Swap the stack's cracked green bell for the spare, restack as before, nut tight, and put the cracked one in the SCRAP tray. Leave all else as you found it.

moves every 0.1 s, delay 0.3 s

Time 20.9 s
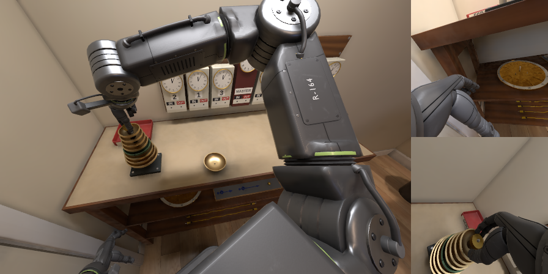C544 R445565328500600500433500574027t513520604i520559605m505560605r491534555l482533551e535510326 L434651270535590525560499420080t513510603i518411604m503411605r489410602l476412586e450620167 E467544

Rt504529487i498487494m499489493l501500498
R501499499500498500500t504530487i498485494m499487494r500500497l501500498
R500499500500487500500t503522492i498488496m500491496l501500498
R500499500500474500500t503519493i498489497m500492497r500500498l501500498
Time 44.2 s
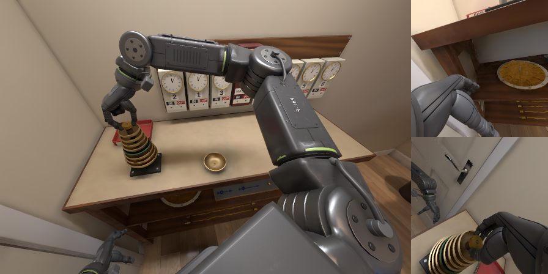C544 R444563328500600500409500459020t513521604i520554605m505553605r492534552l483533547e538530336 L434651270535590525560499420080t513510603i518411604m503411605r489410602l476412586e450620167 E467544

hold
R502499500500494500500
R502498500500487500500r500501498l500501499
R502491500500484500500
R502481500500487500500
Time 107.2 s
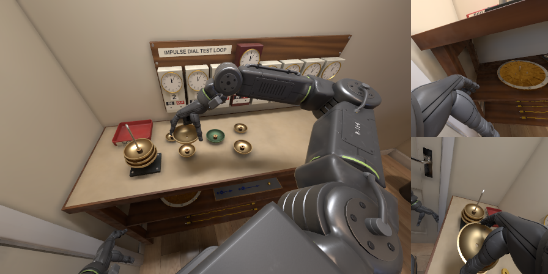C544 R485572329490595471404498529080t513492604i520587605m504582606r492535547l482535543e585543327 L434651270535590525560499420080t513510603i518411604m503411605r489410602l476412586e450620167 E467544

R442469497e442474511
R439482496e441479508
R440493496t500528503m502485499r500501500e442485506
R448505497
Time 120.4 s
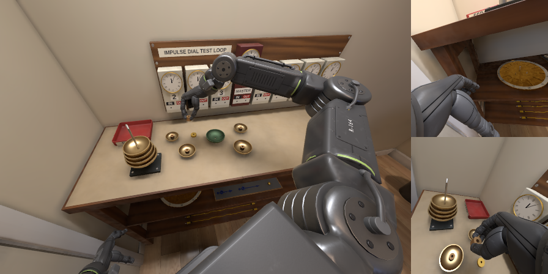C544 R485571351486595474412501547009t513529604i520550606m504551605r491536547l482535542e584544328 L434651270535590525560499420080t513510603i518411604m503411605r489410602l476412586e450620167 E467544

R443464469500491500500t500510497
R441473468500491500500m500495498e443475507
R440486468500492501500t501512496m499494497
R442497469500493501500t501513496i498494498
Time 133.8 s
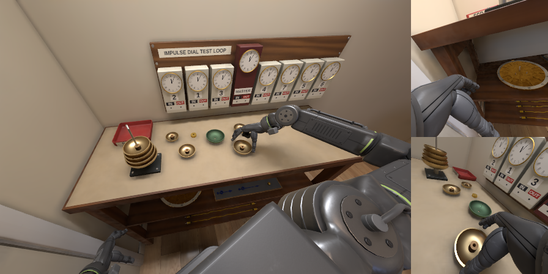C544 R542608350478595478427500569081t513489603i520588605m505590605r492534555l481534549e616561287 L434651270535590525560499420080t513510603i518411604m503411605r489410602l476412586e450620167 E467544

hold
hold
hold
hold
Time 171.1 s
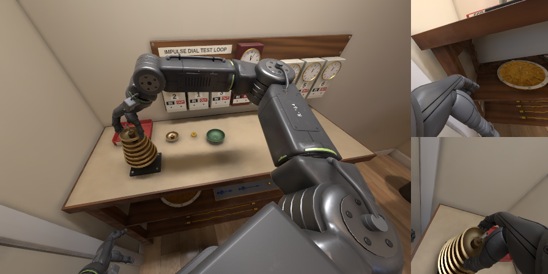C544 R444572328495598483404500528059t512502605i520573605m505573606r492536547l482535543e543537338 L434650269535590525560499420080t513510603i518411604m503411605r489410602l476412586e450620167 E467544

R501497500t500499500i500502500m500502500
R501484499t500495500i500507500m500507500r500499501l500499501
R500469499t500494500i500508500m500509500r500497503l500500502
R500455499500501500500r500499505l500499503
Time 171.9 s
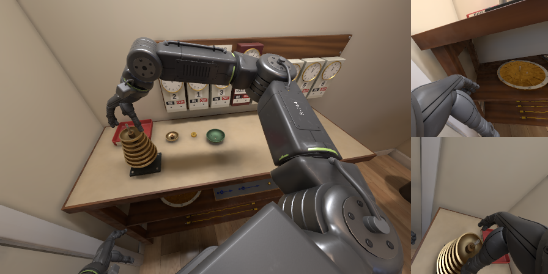C544 R444562328496598483404500527078t512493604i520584605m505584606r492534550l482534545e542534338 L434650269535590525560499420080t513510603i518411604m503411605r489410602l476412586e450620167 E467544

R525508545502504499500l501500501
R524531544502505499500l501500501
R521547539502505499500r500499501l500500501
R518556533502504499500
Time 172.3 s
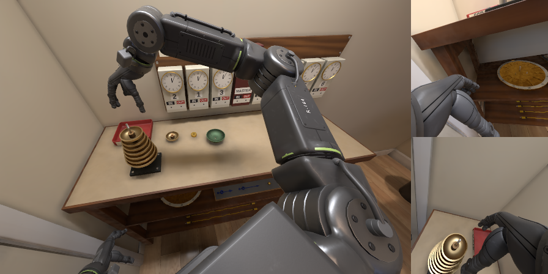C544 R449552337495599484404500529077t513495604i520584605m505584606r492534554l482533549e544530337 L434651270535590525560499420080t513510603i518411604m503411605r489410602l476412586e450620167 E467544

R517561529503504499500
R516562528503504500500e518526502
R516562527503504500500
R516562527502505499500
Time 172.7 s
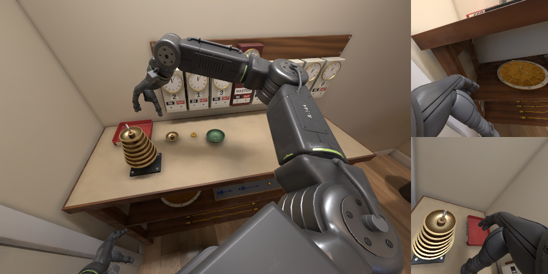C544 R455567349496599486406501534077t512495604i520584605m505584606r492534555l482533550e551537338 L434651269535590525560499420080t513510603i518411604m503411605r489410602l476412586e450620167 E467544

R515561527502504499500
R514556525502504499500
R512548521502503500500
R508532513
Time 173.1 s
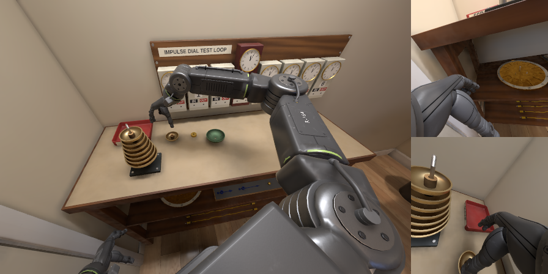C544 R460587359496599489408500539077t512495604i520584605m505584606r492533555l482533550e556545339 L434651269535590525560499420080t513510603i518411604m503411605r489410602l476412586e450620167 E467544

R505517506501502500500
R502506502
hold
hold
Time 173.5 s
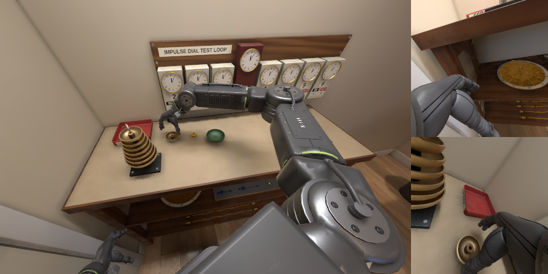C544 R463601365496599490409500541077t512495604i520584605m505584606r492533555l482533550e558553339 L434651269535590525560499420080t513510603i518411604m503411605r489410602l476412586e450620167 E467544

hold
hold
hold
hold
R499499499
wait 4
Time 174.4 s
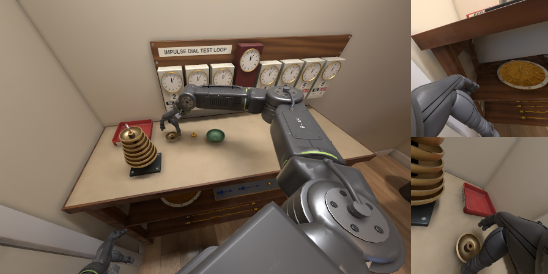C544 R463602366496599491409500542077t512495604i520584605m505584606r492533555l482533550e558553339 L434651269535590525560499420080t513510603i518411604m503411605r489410602l476412586e450620167 E467544

R500507499
R500516499
R500522499e499505500
R500522499
R500515499
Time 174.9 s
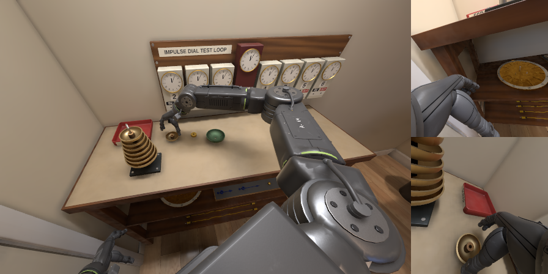C544 R463603366496599491409500542077t512495604i520584605m505584606r492533555l482533550e557554339 L434651269535590525560499420080t513510603i518411604m503411605r489410602l476412586e450620167 E467544

hold
hold
hold
hold
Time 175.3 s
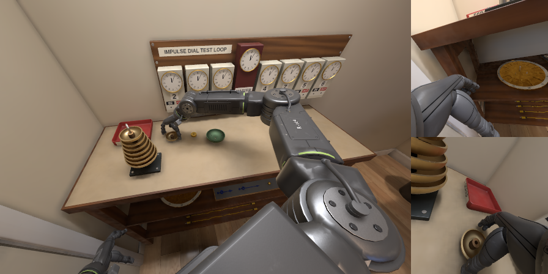C544 R463609366496599491409500542077t512495604i520584605m505584606r492533555l482533550e557555339 L434650269535590525560499420080t513510603i518411604m503411605r489410602l476412586e450620167 E467544

hold
Rt500505500i500495500m500496500
hold
Ri500496500m500496500
Rt500504500i500496500m500496500
Rt500505500i500496500m500496500
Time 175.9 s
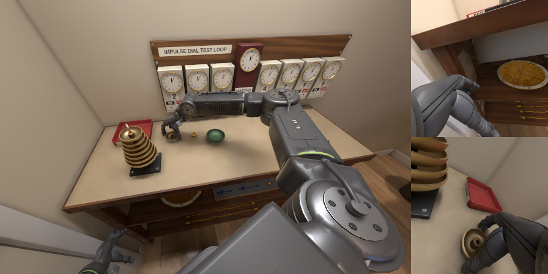C544 R463610366496599491409500542072t513497605i520581606m505582606r492533555l482533550e557555339 L434650269535590525560499420080t513510603i518411604m503411605r489410602l476412586e450620167 E467544

Ri500496500m500496500
Rt500504500i500496500m500496500
Rt500504500i500496500m500495500
Rt500504500i500496500m500495500
Rt500499500i500501500m500495500
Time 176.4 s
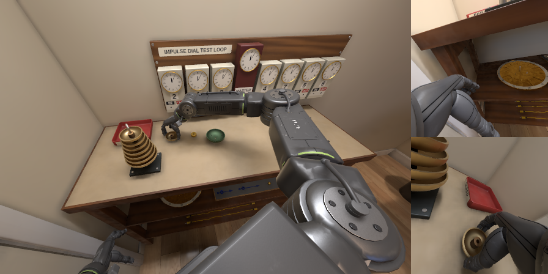C544 R463610366496599491409500542060t513503605i520575605m505576606r492533555l482533550e557555339 L434650269535590525560499420080t513510603i518411604m503411605r489410602l476412586e450620167 E467544

Rt500503500i500499500m500499499
Rt500510500i500496500m500497499r500500499l500500499
Rt501518499i499492500m500494499r500500497l501500498
Rt501518499i499492500m500492499
Ri499490500m500490499l501500498
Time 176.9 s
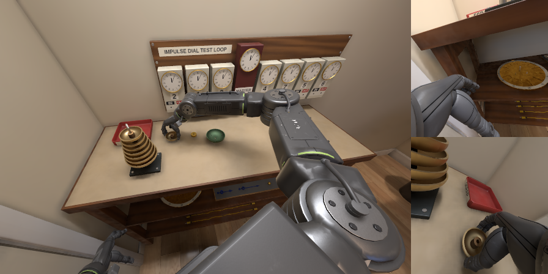C544 R463610366496599491409500542056t513504604i520573605m505573605r492533555l482533550e557555339 L434650269535590525560499420080t513510603i518411604m503411605r489410602l476412586e450620167 E467544

Rr500500498l500500498
Rt501517498r500500498l500500498
Rr500500498l500500498
hold
Rr500500498l500501498
hold
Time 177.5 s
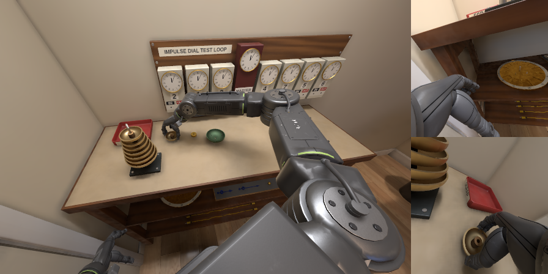C544 R463610366496599491409500542052t513507605i520572606m505572605r492533551l482533546e557555339 L434650269535590525560499420080t513510603i518411604m503411605r489410602l476412586e450620167 E467544

R500493499
R500481499r500501499l500501499
R499465497500499500500
R498448493
R495437487500498500500r499501499l500501499
R492431481500497500500e497472499
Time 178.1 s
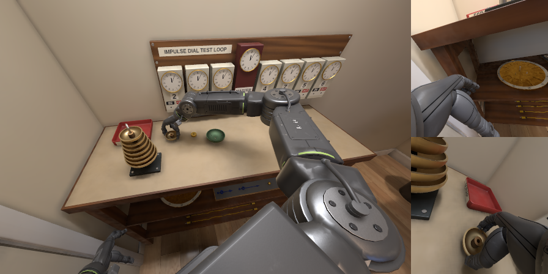C544 R463608366496599491409500542052t513507604i520572606m505572605r492534549l482534544e557555339 L434650269535590525560499420080t513510603i518411604m503411605r489410602l476412586e450620167 E467544

R489429475500496500500e492470499
R487428472500495500500e490468498
R486429471500495500500r500501499
R486429470500495500500
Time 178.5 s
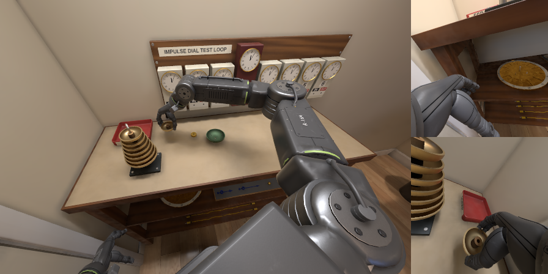C544 R462591363496599491409500541052t513507604i520572606m505572605r491535548l482535543e557548339 L434650269535590525560499420080t513510603i518411604m503411605r489410602l476412586e450620167 E467544

R484434467500495500500
R482441460500495500500
R478456452500495500500e477474495
R474473445500495500500e475478495
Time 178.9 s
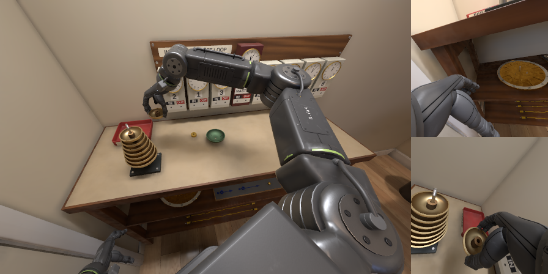C544 R457569354496599491407500536052t513507604i520572606m505572605r491536547l482535543e553539338 L434651269535590525560499420080t513510603i518411604m503411605r489410602l476412586e450620167 E467544

R474492446500495500500e477485496
R478508454
R485515468
R493512482
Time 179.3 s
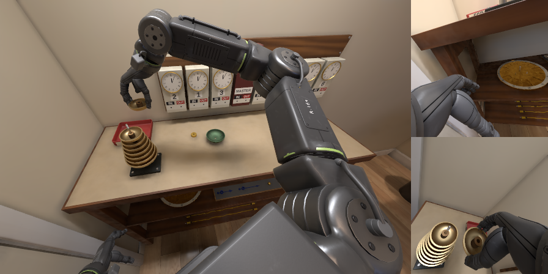C544 R451553341497600491405500531052t513507604i520572606m505572605r491536547l482535543e546530336 L434651269535590525560499420080t513510603i518411604m503411605r489410602l476412586e450620167 E467544

R498506491499499500500
hold
hold
hold
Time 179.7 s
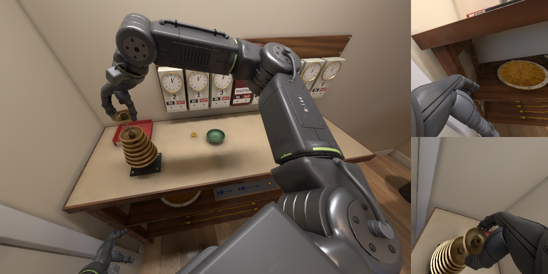C544 R445556329497600491404500528052t513507604i520572606m505572605r491536547l482535543e542529336 L434651270535590525560499420080t513510603i518411604m503411605r489410602l476412586e450620167 E467544

hold
R500500499
R500503500
R501505500
R501506499
R501506499
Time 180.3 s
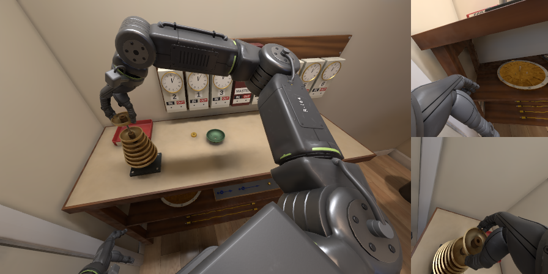C544 R445557328497599490404500527052t513507604i520572606m505572605r491536547l482535543e541529336 L434651269535590525560499420080t513510603i518411604m503411605r489410602l476412586e450620167 E467544

R501506499
R501505499
hold
R500501499
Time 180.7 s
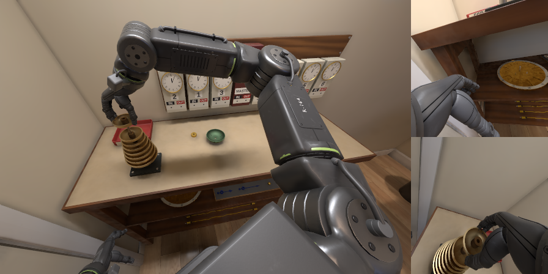C544 R445559328497599490404500527052t513507604i520572606m505572605r491536547l482535543e541530336 L434651269535590525560499420080t513510603i518411604m503411605r489410602l476412586e450620167 E467544

hold
hold
hold
R501508499
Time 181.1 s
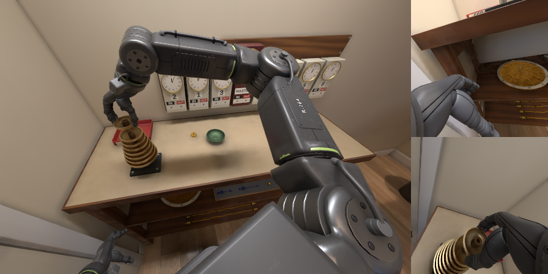C544 R445560328497599490404500527052t513507604i520572606m505572605r491536547l482535543e542531337 L434651269535590525560499420080t513510603i518411604m503411605r489410602l476412586e450620167 E467544

R501517499
R501520499
R501518499
R501511499
hold
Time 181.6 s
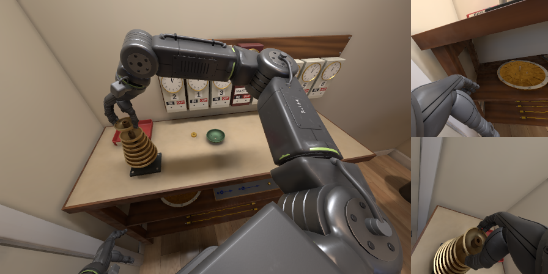C544 R444562328497599490404500528052t513507604i520572606m505572605r491536547l482535543e542532337 L434651270535590525560499420080t513510603i518411604m503411605r489410602l476412586e450620167 E467544

hold
hold
hold
hold
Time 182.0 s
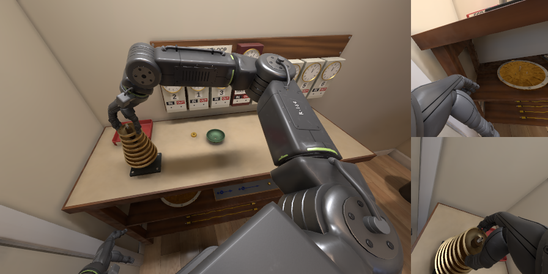C544 R445567328497599490404500527052t513507604i520572606m505572605r491536547l482535543e542534338 L434651269535590525560499420080t513510603i518411604m503411605r489410602l476412586e450620167 E467544

R501499499500499500500t500513499i499493499m500493499
Rt500504500i500498500m500498500
Rt500499500i500501500m500501500
R500499499500499500500t500499500i500501500m500501500
Rt500499500i500502500m500502500
R500497499t500498500i500502500m500502500
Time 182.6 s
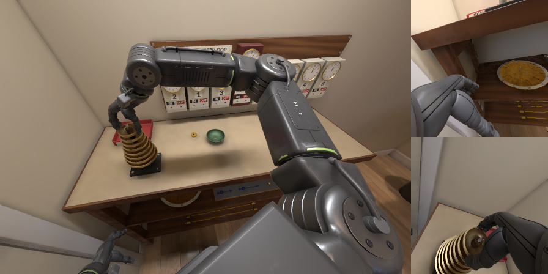C544 R445567328498599490404500527054t512506604i520573605m505573606r491536547l482535543e542534338 L434651269535590525560499420080t513510603i518411604m503411605r489410602l476412586e450620167 E467544

R501483499t500494500i500506500m500506500r500499501l500499501
R502467500t500492500i500507500m500507500r500498503e499485496
R506455504501502500500t500495500i500505500r500499505l500498504e502479494
R513452510501503500500l500499503e507480494
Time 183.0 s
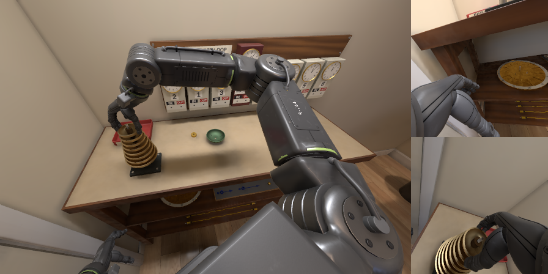C544 R444567328498599490403500526059t512504604i520575605m505575606r491536547l482535543e542534338 L434651269535590525560499420080t513510603i518411604m503411605r489410602l476412586e450620167 E467544

R526467522501504500500r500500502l501499505e521489496
R538489534502505500500r500501503
R544514540502507499500l501500503
R545534540503507499500r500500502
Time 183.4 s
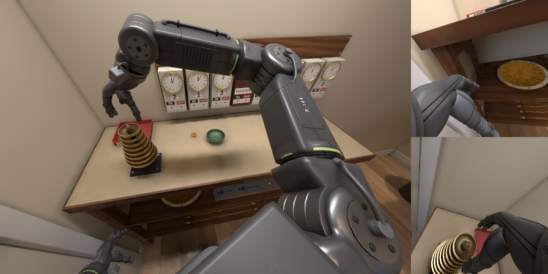C544 R447554330497600490404500528071t512497604i520581606m505581606r491534551l481533546e543529336 L434651270535590525560499420080t513510603i518411604m503411605r489410602l476412586e450620167 E467544

R542547536503507498500l500500501
R539553534503507499500r500499501
R537556532503507499500
R537557531502507499500e533525495
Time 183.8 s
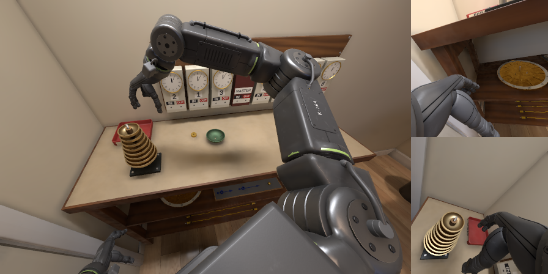C544 R460558343497600493406500535071t512497604i520581606m505582606r492535554l482533550e554532336 L434651269535590525560499420080t513510603i518411604m503411605r489410602l476412586e450620167 E467544

R537558531502507498500r500500501e532522493
R537558531503507498500
R536558531503507498500
R536556530503507499500
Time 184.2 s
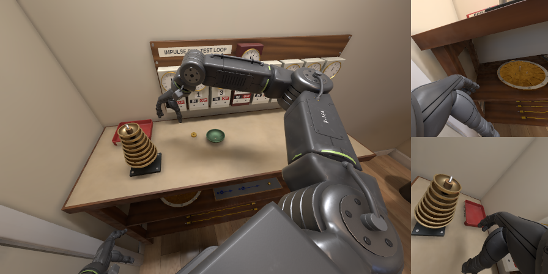C544 R471576354498600496409500542071t512497604i520581606m505582606r492534555l482533550e566541336 L434651270535590525560499420080t513510603i518411604m503411605r489410602l476412586e450620167 E467544

R533552528503507499500
R529545524
R520530516502504499500
R511516508
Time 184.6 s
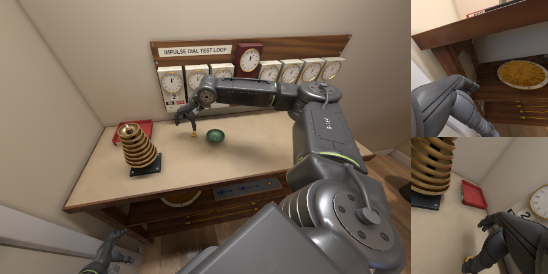C544 R483595364499600498413500549071t512497604i520581606m505582606r492534556l482533550e575548333 L434651269535590525560499420080t513510603i518411604m503411605r489410602l476412586e450620167 E467544

hold
R501501500
hold
hold
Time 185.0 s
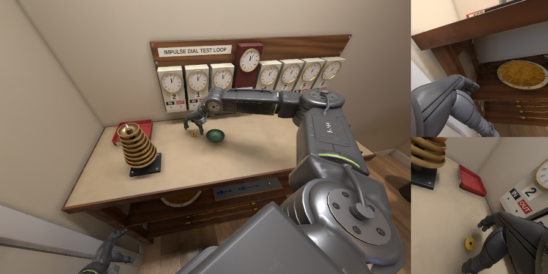C544 R489605369500600500415500552071t512497604i520581606m505582606r492534556l482533550e579552331 L434651269535590525560499420080t513510603i518411604m503411605r489410602l476412586e450620167 E467544

R498506500t500506500i500495500m500495500
R496513501t500512500i500489500m500490500
R497517500t500512500i500489500m500489500
R498517500t500503500i500499500m500496500
R499512499t501512499i499495500m500494499r500500499l500500499
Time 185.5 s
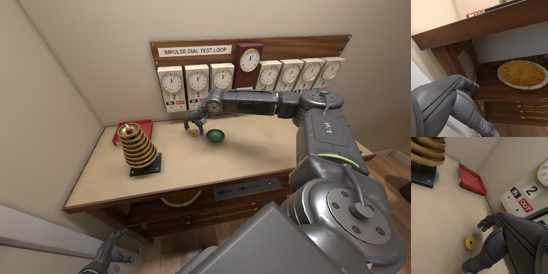C544 R489606370500600500415500552065t512501605i520578606m505579606r492534556l482533550e579553332 L434651270535590525560499420080t513510603i518411604m503411605r489410602l476412586e450620167 E467544

Rt500501500i500498500m500497500r500500499l501500500
R500502499500500500500t500502500i500496500m500496500r500499500
Rt500507499i500497499m500496499r500500501
Rt502524495i499489498m500489497r500500498l500500498
